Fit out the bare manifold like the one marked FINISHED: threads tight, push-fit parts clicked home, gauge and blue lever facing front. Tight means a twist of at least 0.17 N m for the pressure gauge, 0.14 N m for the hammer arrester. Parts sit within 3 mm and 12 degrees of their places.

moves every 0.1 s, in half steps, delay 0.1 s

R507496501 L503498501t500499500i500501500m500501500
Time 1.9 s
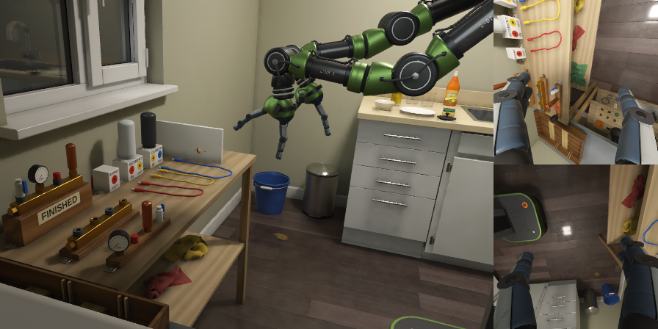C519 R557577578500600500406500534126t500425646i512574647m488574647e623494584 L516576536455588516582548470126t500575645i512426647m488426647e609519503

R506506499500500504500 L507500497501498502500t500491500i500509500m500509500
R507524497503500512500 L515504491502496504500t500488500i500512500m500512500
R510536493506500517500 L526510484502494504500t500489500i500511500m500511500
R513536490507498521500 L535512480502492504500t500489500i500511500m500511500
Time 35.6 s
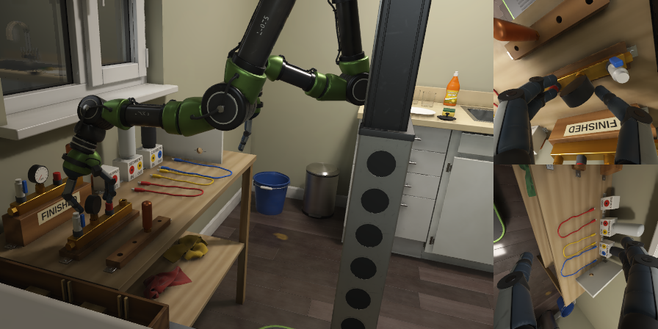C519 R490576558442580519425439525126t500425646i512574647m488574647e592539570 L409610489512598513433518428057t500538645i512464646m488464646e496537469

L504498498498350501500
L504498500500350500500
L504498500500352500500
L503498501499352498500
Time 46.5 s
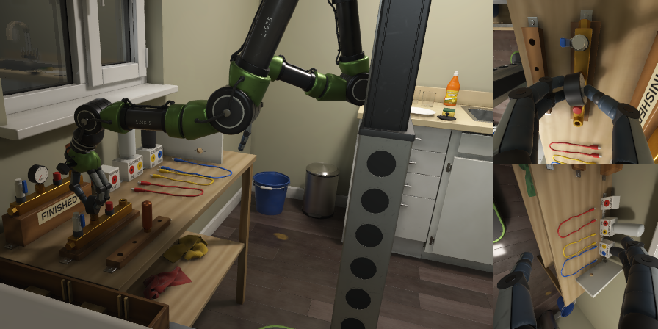C519 R490577558442580519425439525126t500425646i512574647m488574647e592539570 L408610490515599493409517538019t500518643i512479645m488484644e499539466

L504496500500568500500t500484493i500516495m500509497
L504496500500598500500t500480492i500519494m500513496
L505496502500622500500t500479491i500520493m500514495
L505498502500640500500t500475488i500522492m500516494
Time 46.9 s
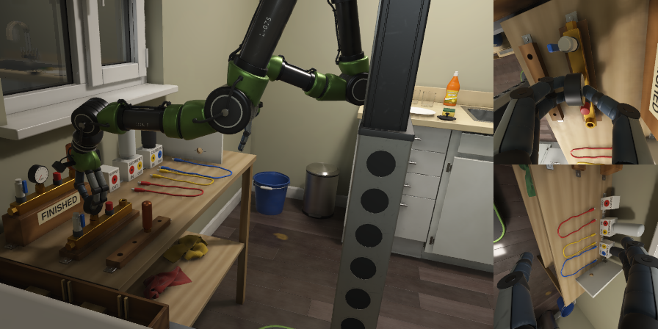C519 R490577558442580519425439525126t500425646i512574647m488574647e592539570 L408611490513598488426517565018t500517643i512480645m488485644e498538466

L505498502502646499500t500472485i500524490m500518492
L505498502502648499500t500470484i500525489m500519491
L507498501502648499500i500526489m500520491
L507498501502650499500t500470484
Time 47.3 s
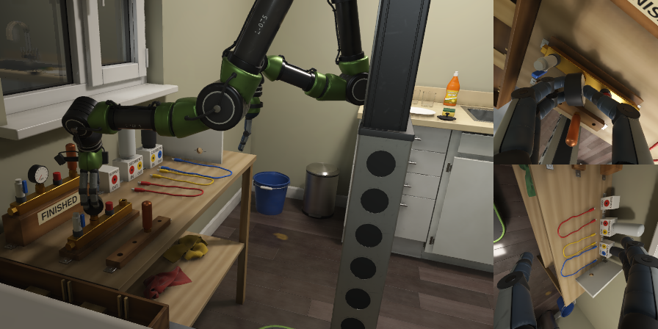C519 R490577558442580519425439525126t500425646i512574647m488574647e592539570 L408611490500598482495518598017t500517643i512481645m488486644e493537466

L506498499499650498500
L508498498499648498500
L507498497499648498500m500521490
L507498497499648498500
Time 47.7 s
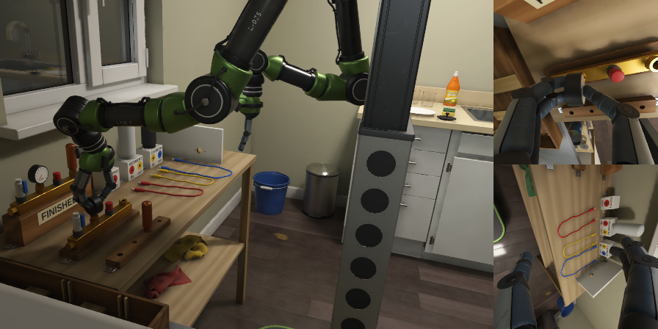C519 R490577558442580519425439525126t500425646i512574647m488574647e592539570 L408611490486598488570518569016t500517643i512480646m488486644e487534468

L506496495499648498500t500474487i500524490m500519491
L505496496497648499500t500471485i500527489m500522490
L504498494497648499500m500522489
L504498494497648499500t500473486i500525489m500520490
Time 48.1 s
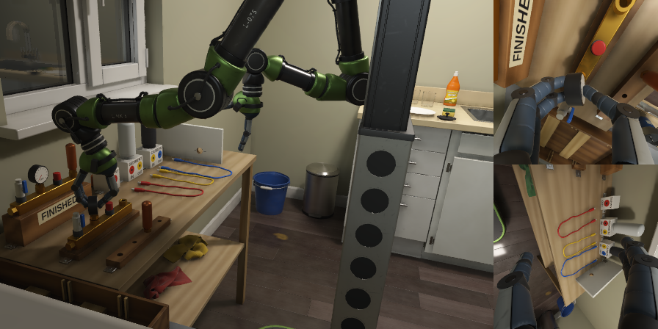C519 R490577558442580519425439525126t500425646i512574647m488574647e592539570 L409611490482598502598518494017t500517643i512480646m488486644e483532470

L502498495497648499500t500472486m500521490
L502498495497648499500t500471485i500527488m500522489
L500498496497648499500t500476489i500523491m500518492
L500496496498648501500t500481492i500519493m500515493
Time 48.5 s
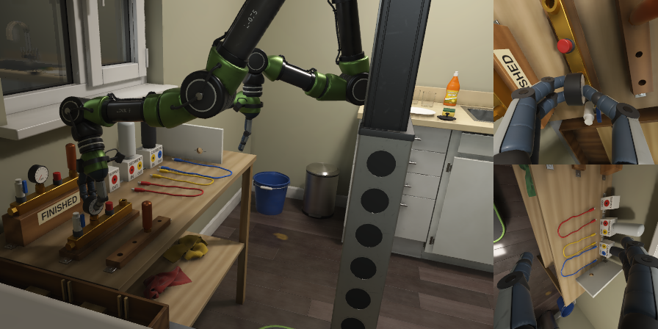C519 R490576558442580519425439525126t500425646i512574647m488574647e592539570 L409611490489598514561518423016t500517643i512480646m488486644e485532472

L500498496498648501500t500479491i500520492m500516493
L498498496498648501500t500480492i500519493m500515493
L499498498498648501500t500478491i500520493m500516493
L499498498498648501500t500480492i500519493m500515493
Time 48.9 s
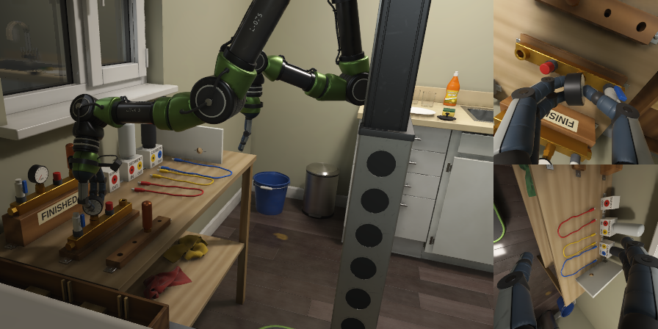C519 R490577558442580519425439525126t500425646i512574647m488574647e592539570 L409611490503598518484518403017t500517643i512480646m488486644e491535471

L499498498499646503500
L500498500499646503500t500478490i500520492m500516492
L500498500501644502500t500475488i500523491m500519491
L500498500501628502500t500472486i500525489m500522489
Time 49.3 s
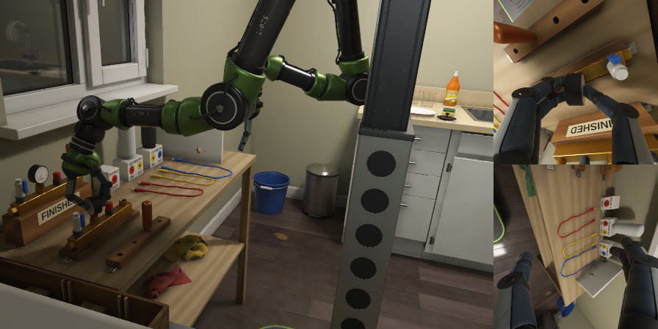C519 R490577558442580519425439525126t500425646i512574647m488574647e592539570 L409611489515598509417518447017t500517644i512480646m488486644e497538469

L500498500501606502500t500471484i500527488m500523488
L500498500501570502500t500470484m500524488
Li500528488
Lt500475488i500524490m500521490
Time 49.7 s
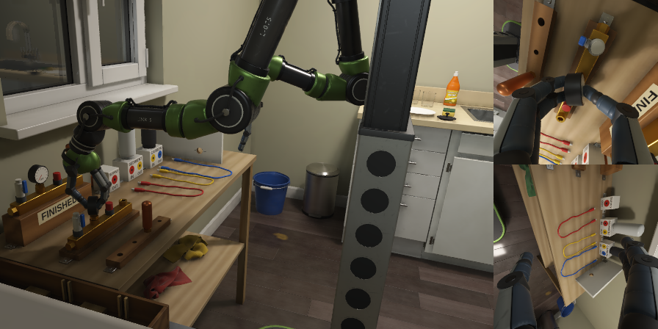C519 R490577558442580519425439525126t500425646i512574647m488574647e592539570 L408611489517599498402517507016t500517643i512481646m488486644e499539467

Lt500477490i500522491m500520491
Lt500474487i500525489m500522489
Lt500470485i500528488m500525487
L502498499500498500500t500484493i500515495m500513494
L502498499500496500500t500501500i500500501m500501500
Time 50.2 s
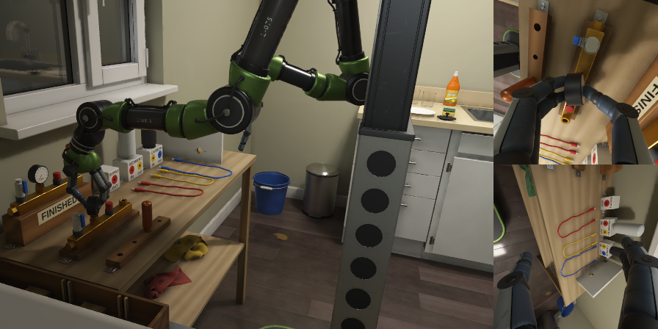C519 R490577558442580519425439525126t500425646i512574647m488574647e592539570 L408611489517599498402517512016t500517643i512481646m488486644e499539467

L502498499500492500500t500502500i500499500m500499500
L502498499500484500500t500503500i500497500m500498500
L502498499500468500500t500503500i500497499m500497500
L504498498500446500500t500508501i500492500m500491501
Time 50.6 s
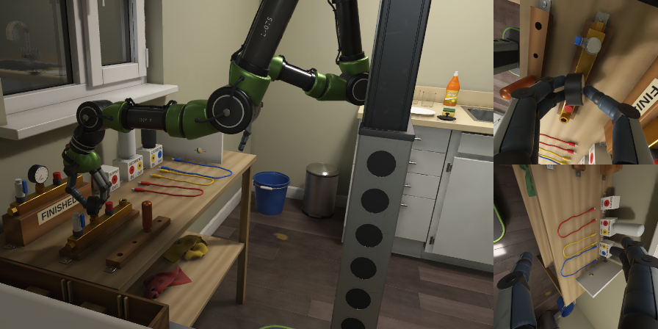C519 R490576558442580519425439525126t500425646i512574647m488574647e592539570 L408611489517599498402517508021t500520644i512479647m488483645e499539467

L504498498500416500500t500516501i500486500m500481501
L505500497500388500500t500515501m500483501
L504498498500368500500i500491500m500488501
L504498498500356500500
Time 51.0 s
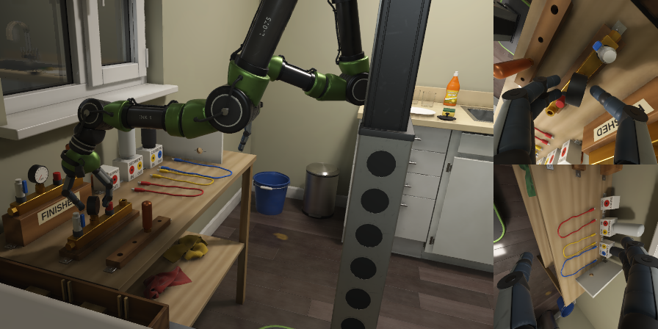C519 R490577558442580519425439525126t500425646i512574647m488574647e592539570 L409611489517598505407517469048t500533645i512467646m488468646e498538468

L502498499498352501500t500502500
L504498498498350501500
L502498499498350501500
L504498500500352500500
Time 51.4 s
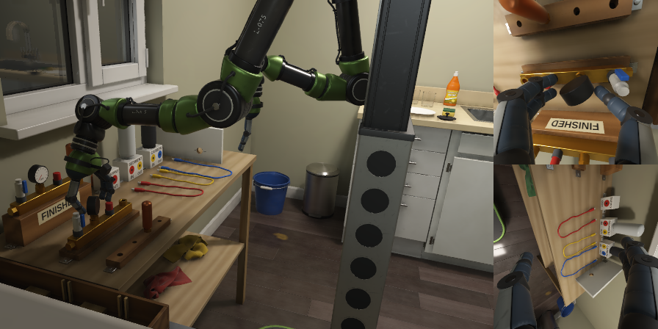C519 R490577558442580519425439525126t500425646i512574647m488574647e592539570 L409611490507598516459518410056t500537645i512463646m488464647e493536470

L504498500500352500500
L504498500499352498500
L504498500499352498500
L503498501499352498500
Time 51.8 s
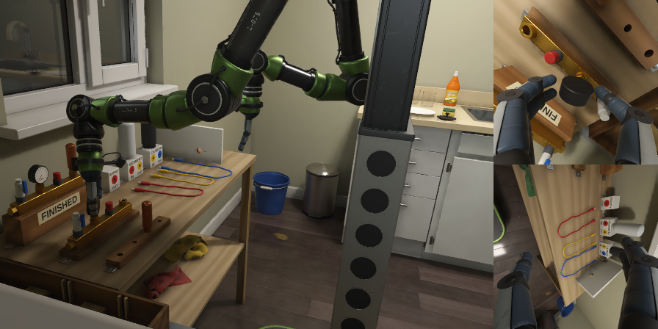C519 R490577558442580519425439525126t500425646i512574647m488574647e592539570 L409611490492598517540518410057t500537645i512463646m488464647e487533472

L503498501499352498500
L501498502499352498500
L503498501501350497500
L500498500502350499500
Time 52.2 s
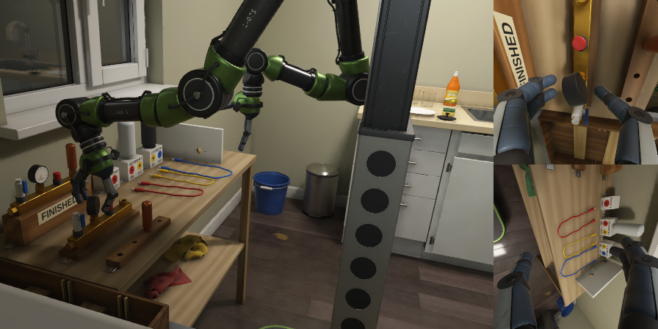C519 R490577558442580519425439525126t500425646i512574647m488574647e592539570 L409611490483598505594518470057t500537645i512463646m488464647e483531471

L501498502502350499500
L500498500502352499500
L503498501502352499500
L500496500502352499500
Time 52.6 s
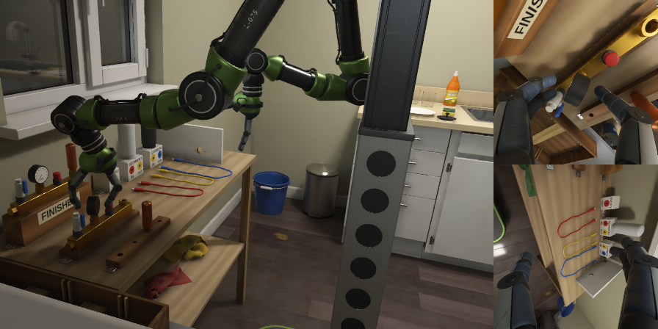C519 R490576558442580519425439525126t500425646i512574647m488574647e592539570 L408611490484598491585518550057t500537645i512463646m488464647e484532468

L502498499502350499500
L500498500502350499500
L502500499503352501500t500501501
L500498500501352502500
